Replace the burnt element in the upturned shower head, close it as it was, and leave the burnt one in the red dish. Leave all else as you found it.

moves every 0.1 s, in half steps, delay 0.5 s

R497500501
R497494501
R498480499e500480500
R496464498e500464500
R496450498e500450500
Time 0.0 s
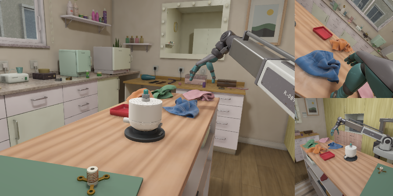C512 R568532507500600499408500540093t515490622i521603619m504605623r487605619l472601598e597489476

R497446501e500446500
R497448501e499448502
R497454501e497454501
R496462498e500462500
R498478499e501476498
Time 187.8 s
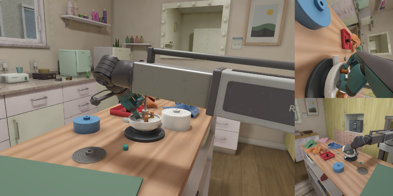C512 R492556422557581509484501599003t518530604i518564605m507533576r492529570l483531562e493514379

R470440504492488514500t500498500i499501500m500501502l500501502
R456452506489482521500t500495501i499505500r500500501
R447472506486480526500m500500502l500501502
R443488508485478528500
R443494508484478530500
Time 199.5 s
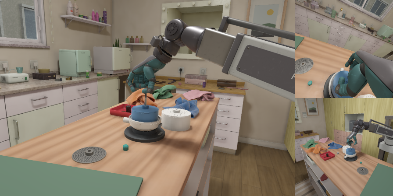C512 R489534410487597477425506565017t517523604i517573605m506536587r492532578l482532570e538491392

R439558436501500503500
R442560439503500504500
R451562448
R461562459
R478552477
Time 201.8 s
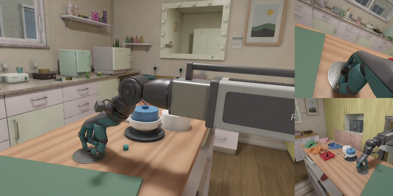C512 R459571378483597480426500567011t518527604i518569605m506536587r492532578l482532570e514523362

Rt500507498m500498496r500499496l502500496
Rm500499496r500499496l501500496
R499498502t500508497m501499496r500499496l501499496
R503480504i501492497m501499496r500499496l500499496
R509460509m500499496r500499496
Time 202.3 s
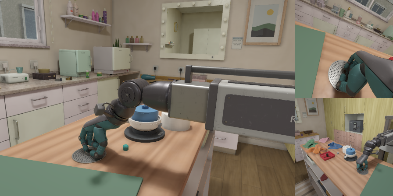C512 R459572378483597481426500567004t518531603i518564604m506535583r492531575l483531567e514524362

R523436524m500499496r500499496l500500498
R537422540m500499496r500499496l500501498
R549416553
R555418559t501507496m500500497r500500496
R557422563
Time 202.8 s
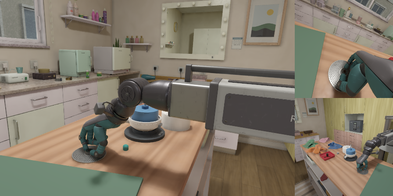C512 R459571378483597480426500567002t517531604i518563604m507533577r492529570l484530561e514523362

R560426566
R562428567500498500500
R563430568
R564434571
R564440571
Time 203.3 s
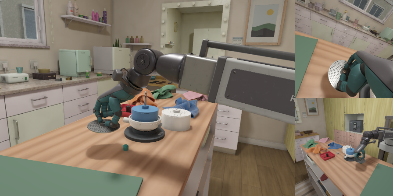C512 R469551388482597481426500567001t517531604i518563604m507532572r492528566l483531557e523507370

R564456571
R560476566
R538506543
R514528517
R501530503
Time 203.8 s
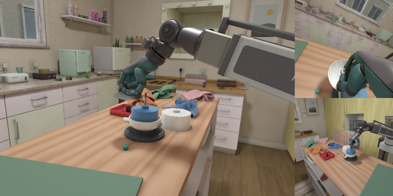C512 R485532406482596480425500566001t518531604i518563604m507532571r492528565l483531557e536492384

R497516501
R497506501
hold
hold
hold
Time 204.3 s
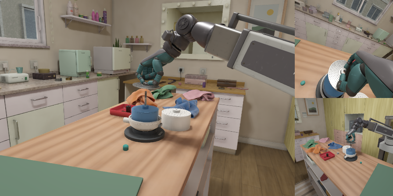C512 R497529418482596480425500566001t518531604i518563604m507532571r492528565l483531557e545489395

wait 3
R497502501498500499500
R497502501497500496500
R497502501496500495500
hold
R499502502495500497500
R498502504495500497500
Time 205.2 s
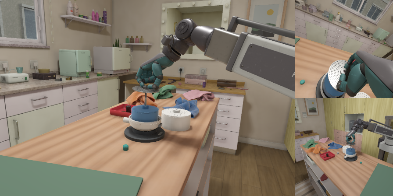C512 R497531418482596480425500566001t518531604i518563604m507532571r492528565l483531557e545491395

R496504503
R497508501497500496500
R497512501
R499514502
R499512502
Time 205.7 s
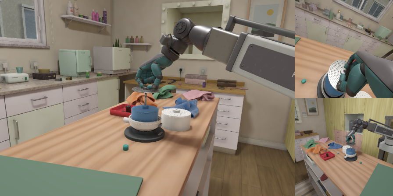C512 R497531418485596477425504566001t518531604i518563604m507532571r492528565l483531557e544490396

R499510502
hold
hold
hold
R497516501
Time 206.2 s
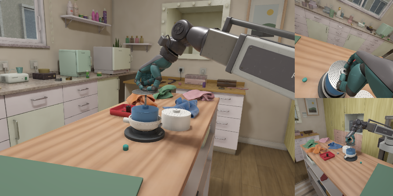C512 R497533418487596475425507566001t518531604i518563604m507532571r492528565l483531557e543491397

R497532501
R497544501
R499544502
R497536501
R497522501
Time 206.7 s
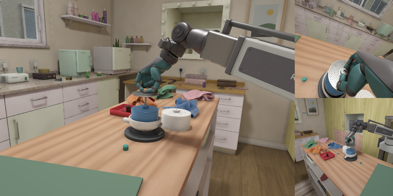C512 R497535418487596475425507566001t518531604i518563604m507532571r492528565l483531557e543492397

R497514501
R499510502
hold
hold
R497508501t500508496i501494498m500500499l501500500
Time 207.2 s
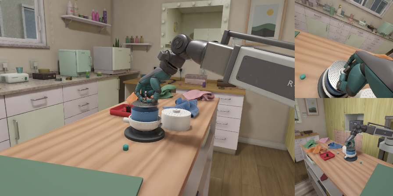C512 R497544418487596475425507566001t518531604i518563604m507532571r492528565l483531557e543500397

hold
Rt500506497i501495499
R497504501t500502499i500498500r500500499l500500501
R497500501t500499500i500501500m500500501r500500501
R497498501r500500501
R497498501t500499500i500501500r499500500
Rt500499500i500501500r500500499
Rt500496500i499503500
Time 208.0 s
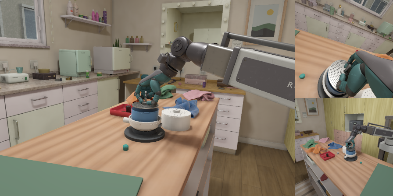C512 R497545418487596475425506566001t518531604i518563604m507532570r492528564l483531556e543501397

Rt499493501i499506501m500501505r500500503l500500502
R499500502t499494500m500502509r499501506l500500505
Rt499497500m500502509l500501510
R499498502t500500499m499503509l500501507
R503484504m499502507r500502505
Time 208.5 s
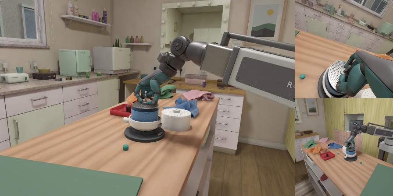C512 R497545418487596475425507566004t518529604i518565604m507532571r492528565l483531557e543501397

R510468507500498500500t500499500i500503501m500501503r500502504l500501502
R532464524502496501500t499496501i499506500m500501503r500501503l500501502
R557472542503494504500t499496502m500501502r500501503l500501505
R574488556503494504500
R580502561504494502500l500500502
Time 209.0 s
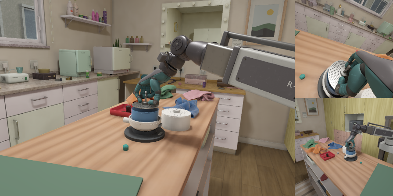C512 R497544419487596475425507566014t517524604i517571605m507535582r492530572l482531565e543500397

R582516562505492503500l500500502
R580528559505492503500
R568540550504494502500
R553546540502496501500
R530544525
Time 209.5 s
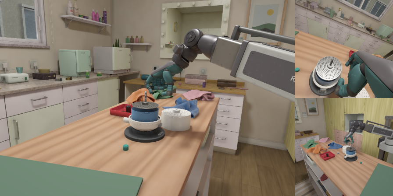C512 R510538428486596477422504563021t517520606i516577605m506536586r492532578l482532569e553495404

R510536510
R501524503
R499512502
R497504501
hold
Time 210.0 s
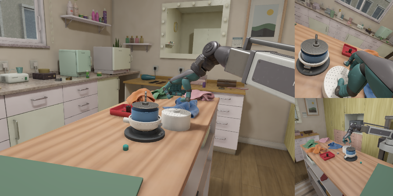C512 R527547441484596479419500559022t517519606i516577605m506536586r492532578l482532570e569502415

hold
hold
hold
R497514501
R497528501t500502499i500498500
R499532502t501505498i501495500
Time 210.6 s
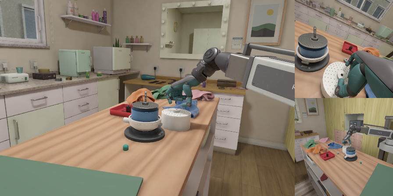C512 R528551442484596479419500559022t517519606i516577605m506536586r492532578l482532570e571507416

R499526502t501508498i501492500
R497518501t501510499i501490500
R497512501t500501500i500499500
Rt500502499i500498499m500499498r500499498l501500498
Rt500505498i501494497m500498496r500499496l501499496
Rt500507497i501492496l502499496
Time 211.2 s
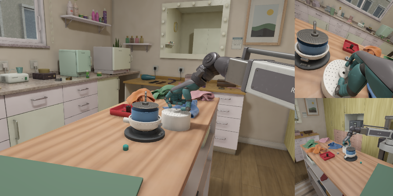C512 R528556442484596479419500559018t517522605i517574605m506536586r492532578l482532570e570510416

Rm500498496r500499496l502499496
Rt501509497i502490497m500498496r500499496l502500496
Rm500499496r500499496l501499496
R498496499m500499496r500499496l501499496
R498480499i501491496m500499496r500499496l500499496
R496458498t501510496m500499496r500499496
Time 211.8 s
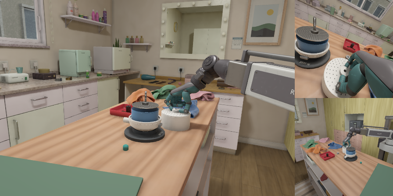C512 R528558442485596479419500559008t517528604i518568604m506534583r492531575l483531567e570512416

R491428495m500499496r500499496
R483406489m500499496r500499496l500501499
R472396480500502500500
R461398472500504500500m500500497r500500496l500501499
R449404464500504500500
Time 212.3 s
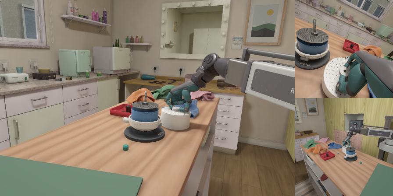C512 R528555442484596479419500559007t518528605i518567605m507532577r492529570l484530560e570511416

R440412456499504502500
R430424449499506502500m500501499r499500498l501500500
R423436445499506502500
R417458439499506502500
R418486442499506502500
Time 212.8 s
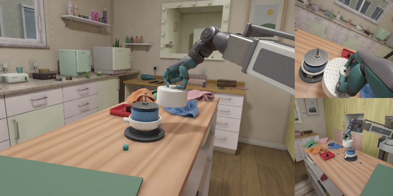C512 R522531437484597480420500560006t518528605i518567605m507531572r492528566l483531558e566492413

R442534460
R471570482500502500500
R491574495
R497554501
R499530502
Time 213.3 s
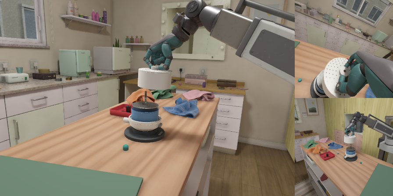C512 R503515423483597480424500565007t518528605i518567605m507532570r492528565l483531557e551477401

R499516502
hold
hold
hold
hold
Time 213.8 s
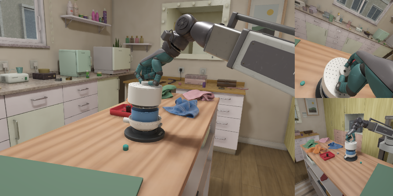C512 R497529419483597481425500566007t518528605i518567605m507532570r492528565l483531557e545488395

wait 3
R500502500498500499500
R502502501497500496500
R501504503497500494500
R499506502
R499510502497500496500
R499514502
R499514502
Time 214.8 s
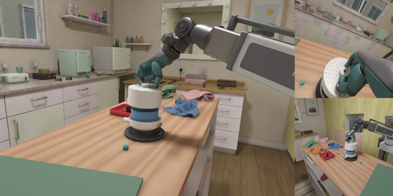C512 R497530418483596480425500566007t518528605i518567605m507532570r492528565l483531557e545490395

R497512501
hold
hold
R500500500
hold
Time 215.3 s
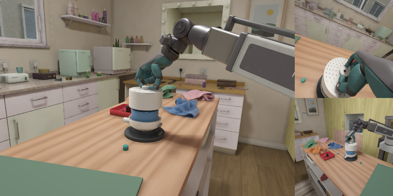C512 R497532419486597478425504566007t518528605i518567605m507532570r492528565l483531557e544490396

R499502502
R499514502t500510494i501492497
R499526502
R499532502
R497532501
R499526502
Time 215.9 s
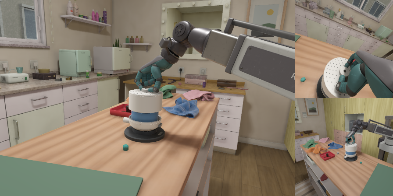C512 R497534419486597478425504566007t518528605i518567605m507532570r492528565l483531557e544492396

R499518502
R499512502
R499508502
hold
hold
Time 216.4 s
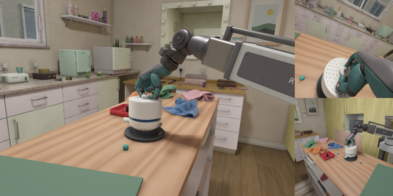C512 R497540418486597478425504566007t518528604i518567605m507532570r492528565l483531557e544497396

R497504501t500505498i501496499r500500499l501500500
R497500501t499500500i500500501r500501500l499500500
R497498501t500499500i500501500r499500500l500500501
R499496502t500499500r499500500l500500501
Rt500499500i500501500r500499500l501500500
Rt500498500i500501500
Rt499494501i499505500m500500501l501500501
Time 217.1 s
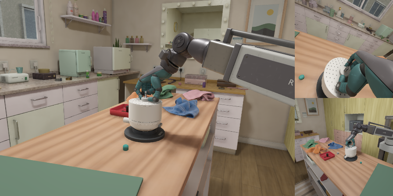C512 R497542419486597479425504566007t518528604i518567604m507532570r492528564l483531557e544499396

Rt499495500i499505500m500501508r500502505l500500503
Rm500501511r500501506l500501508
R497498501m500502511r500500506l500500506
R497486501m500503509r499502507l500501509
R500470500r499502506l500501506
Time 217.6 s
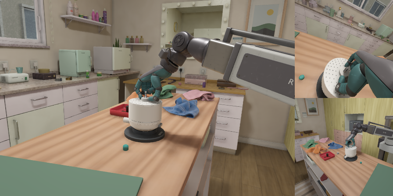C512 R497541419486597478425504566011t518525604i518570605m507532570r492528565l483530557e544498396

R500454500m500502504l500501505
R500446500r500501502
R499456502l500501502
R499470502r500500501l500501502
R497482501l500501502
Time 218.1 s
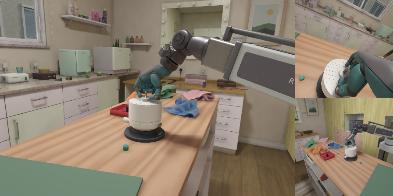C512 R497539419486597478425504566018t517521605i517574605m507535584r492530574l482531566e544497396

R497490501
hold
hold
hold
hold
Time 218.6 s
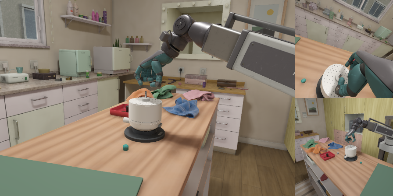C512 R497529419486597478425504566019t517521605i517574605m507536586r491531578l482532570e544488396

hold
Rt500498503i500504505m499502504
Rt501490511i499513512m498512519
Rt501480516i504522514m497539534
Rt499473514i506524509m500560532
Rt498478507i507516503m500549518
Rm503532504
Rt499495500i502502499m502516499
Rt500498500
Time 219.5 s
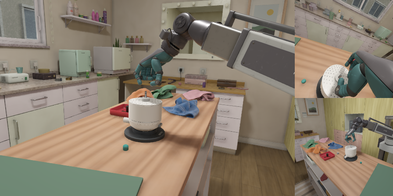C512 R497528419486597478425504566025t517519608i516579610m506539592r491531579l482532570e543487396

R499498502t499499500
R501484507502498501500
R502474517503494499500t499502500i500499501m500498500
R506490544508486498500t500505500i500496502m500495500
R507516572512476495500t500509500i500493503m500491500
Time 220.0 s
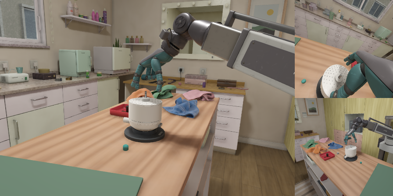C512 R497528419486597478425504566093t516491622i523603619m506600623r491531579l482532570e543487396

R510540587514470494500t500510500i500491503m500489500
R511554590514470494500t500511500i500490502m500489500
R513564586516472495500t500511500i500490502m500489500
R512568584516472495500t500511500i500489501m500489500
R510572578514472494500t500509500i500489501m500489500
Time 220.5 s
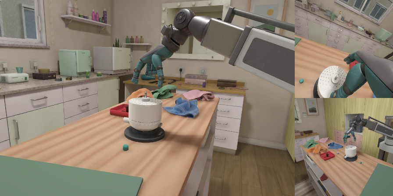C512 R498525423488597480422502562093t515492622i524602620m506603623r491531579l482532570e544484400

R509574575514474496500t500507500i500489500m500489500
R509576564513480498500t500505500i500491500m500495500
R507574549511484497500t500505500m500495500
R503558529506490497500t500506500i500499500
R500542513t500497500i500499500m500498500r500500499
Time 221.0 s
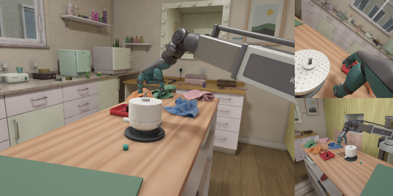C512 R501539445496600491408500539064t515508622i524587623m506586623r491531579l482532570e544494422

R498524504t500502499i500496499m500496499r500500498l501500499
R500512500t500498500i500499500m500499500r500500499l500500501
R498506499t500503500m500501500l500500501
R498502499t500504499i500499500m500499500l500500501
Rt500503500i500501500m500501500
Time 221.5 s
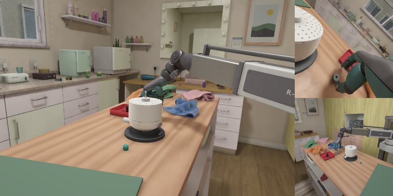C512 R504557460500600500403500523043t515517622i523575623m506575623r491531579l482532570e544509437

hold
hold
R498514499
R498528499t500502500i500498500m500498500
R498532499t500505500i500494500m500495500
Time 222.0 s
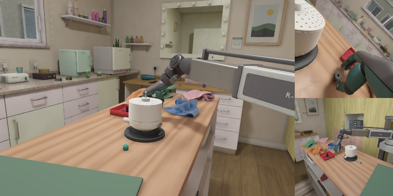C512 R504561461500600500403500522040t515518622i524574623m506574623r491531578l482532570e544512437

R498526499t500509500i500491500m500492500
R498518499t500511500i500491500m500490500
R497510501t500505500m500495500
R499504502t499500500i500496500m500499500
Rt500504498m500498499r500500499
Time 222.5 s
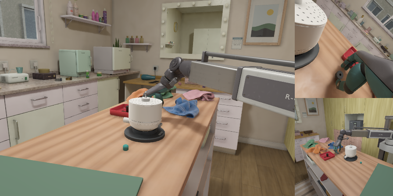C512 R504565461500600500403500523038t515521622i524574623m506574623r491531578l482532570e544514437

Rt501510496i499496499m500496498r500499496l501500497
Rt501512496m500495498l502499496
Rt501508498m500497499r500499496
Rm500496499r500499496l502500496
R498498499r500499496l501499496
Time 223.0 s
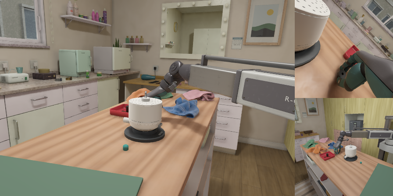C512 R503568461500600500403500523023t515527623i524564623m506566623r491531578l482532570e544518437

R497484496r500499496
R498464492500498500500r500499496l501499496
R495440479500494500500r500499496
R493426462500488500500
R492418448500484500500r500499496l500501498
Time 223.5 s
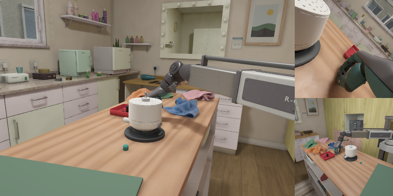C512 R503568461500600500403500523021t515529622i523564623m506566623r491530574l483531565e544518437

R491418441500484500500t500509497r500500496
R489418435500482500500t501510497i500495499m500495498r500500496l500501498
R487420432498480499500t501511497m500494498r500500497
R486424429498480499500r500500497
R487426427497480501500r500500497
